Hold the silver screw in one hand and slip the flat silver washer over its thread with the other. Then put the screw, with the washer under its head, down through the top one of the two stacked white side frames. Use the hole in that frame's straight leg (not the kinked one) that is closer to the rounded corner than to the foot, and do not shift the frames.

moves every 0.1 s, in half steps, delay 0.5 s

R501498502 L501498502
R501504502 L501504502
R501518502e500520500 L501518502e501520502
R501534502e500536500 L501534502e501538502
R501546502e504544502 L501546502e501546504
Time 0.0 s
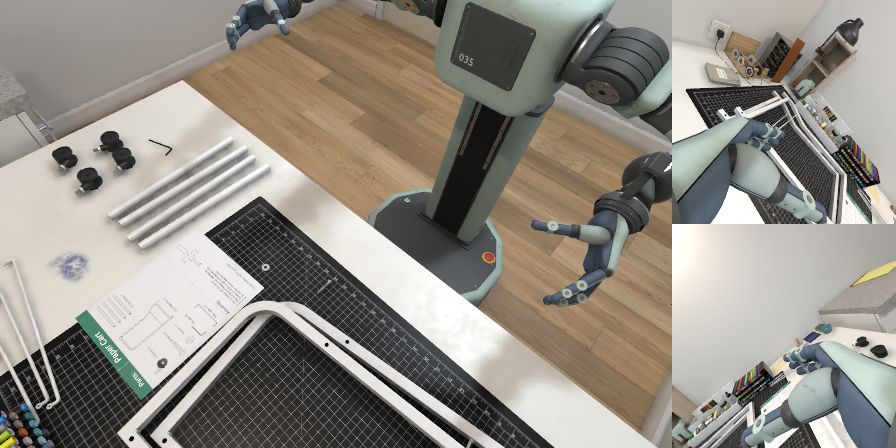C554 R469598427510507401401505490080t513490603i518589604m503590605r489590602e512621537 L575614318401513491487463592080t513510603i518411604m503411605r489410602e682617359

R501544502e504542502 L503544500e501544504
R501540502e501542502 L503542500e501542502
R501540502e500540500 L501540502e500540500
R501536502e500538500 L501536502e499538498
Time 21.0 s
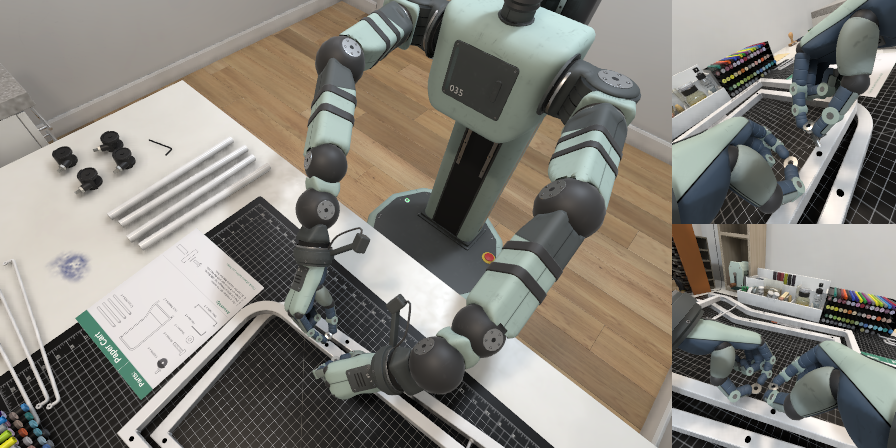C554 R501657309545576453428500431002t513528604i513549605m506538554r491536547e507606418 L505669300480588543591500542005t515474590i515451592m505463557r491465551e589612339

Ri501494498
Rm500500502r500499502
Ri501495499
L502498506
R500500506494500500500 L501498513
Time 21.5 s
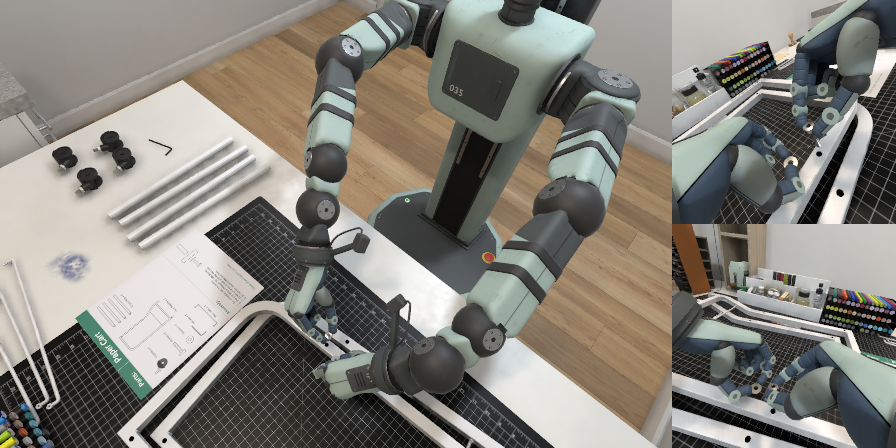C554 R501657309545576453428500431002t513528604i513549606m506538554r491536547e507606418 L505668300480588543591500542005t515474590i515451592m505463557r491465551e589612339

R497500508489500496500t501505499m500500501r500500501 L497496518
R495500510485500495500 L496496522
R498498510486500496500 L496498522
R501498507492500497500 L500498516501500502500
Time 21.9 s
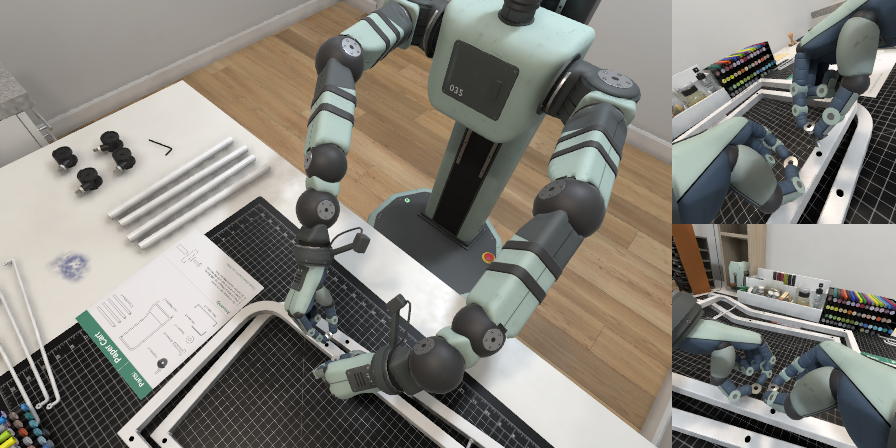C554 R501657309545576453428500431003t513528604i513549606m506537555r491535549e507606418 L505669300480588543591500542005t515474590i515451592m505463557r491465551e589612339

L502498509
Lt500498499
hold
L501498504
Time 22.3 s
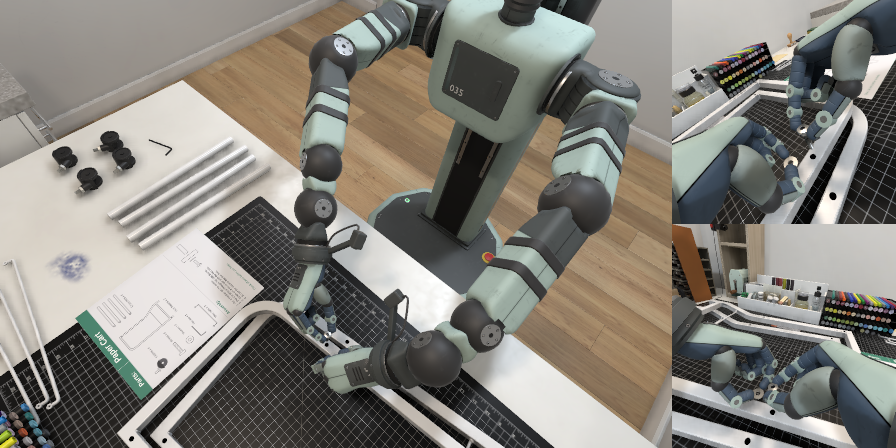C554 R500657310546571447428496431003t513528604i513549606m506537556r491535550e501607422 L505668303480588543591500542005t515474590i515451592m505463557r491465551e590608339

hold
L501498507
L498498513
L495498515
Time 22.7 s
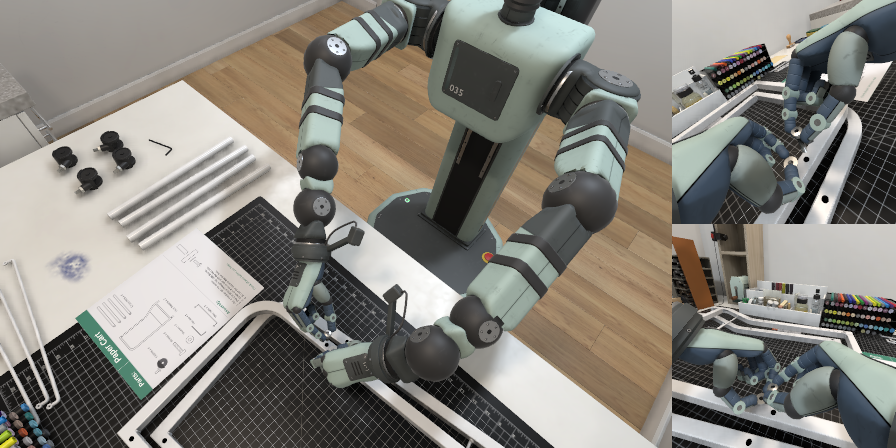C554 R500657310547569446428495431003t513528604i513549606m506537556r491535550e501608422 L504668304480588544591500542005t515474590i515451592m505463557r491465551e590608339

L493498517
L493500519
L495500518
L496498514
L498494507
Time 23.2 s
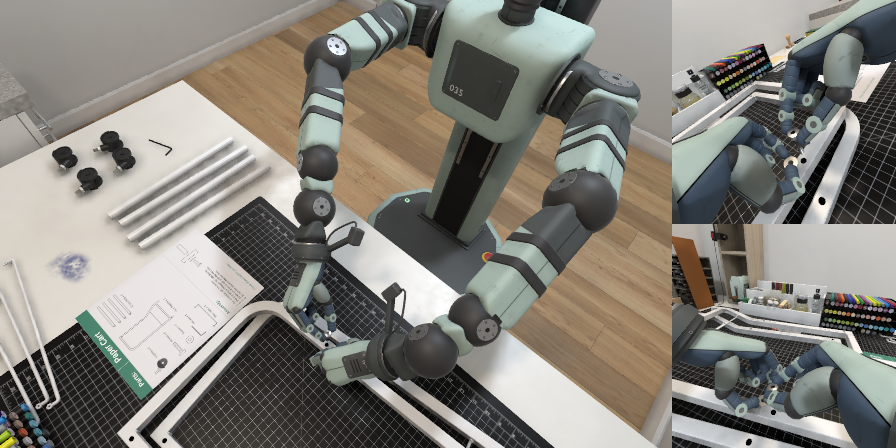C554 R500657310547569446428495431003t513528604i513549606m506537556r491535550e501608422 L504669305480588544591500542005t515474590i515451592m505463557r491465551e590607339

hold
L503494503
L503494503
hold
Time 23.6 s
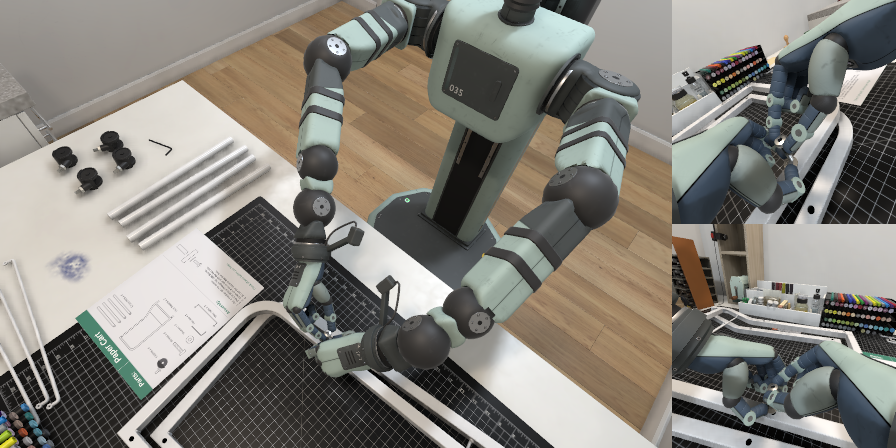C554 R500657310547569446428495431003t513528604i513549606m506537556r491535550e501608422 L502669308480588544591500542005t515474590i515451592m505463557r491465551e590605339

hold
hold
hold
L502498506i501503498
